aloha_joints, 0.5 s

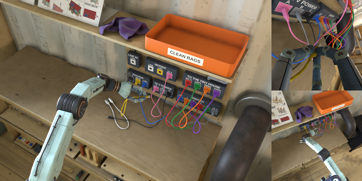R joints -15 52 61 102 -68 -1, 727 -39 197, 45 -81 -38, -71 -58 40, 5, tips 0 -13 146, 5 3 143, -11 7 146. Torso joints 283. Base. Camera -225 -570 1298, 61 38 -70, 52 -85 0
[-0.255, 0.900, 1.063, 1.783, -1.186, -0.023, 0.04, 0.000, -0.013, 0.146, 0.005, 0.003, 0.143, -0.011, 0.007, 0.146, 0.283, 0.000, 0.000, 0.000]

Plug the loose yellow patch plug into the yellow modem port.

[-0.261, 0.852, 1.234, 1.499, -1.200, -0.262, 0.00, 0.000, -0.004, 0.141, 0.002, 0.002, 0.142, -0.003, -0.004, 0.140, 0.283, 0.000, 0.000, 0.000]
